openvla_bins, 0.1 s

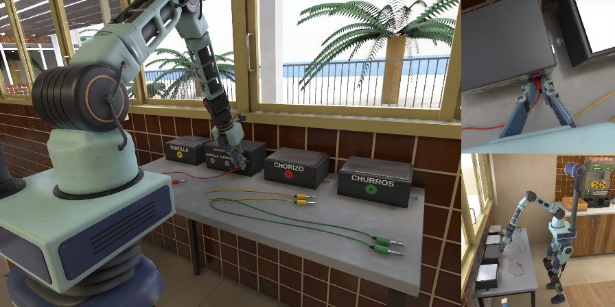R 36 40 1090, 30 75 60, 82 12 -56, 14. Base. Camera 1238, -6 -95 -31

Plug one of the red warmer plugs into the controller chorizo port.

127 128 128 128 128 128 51 128 128 128
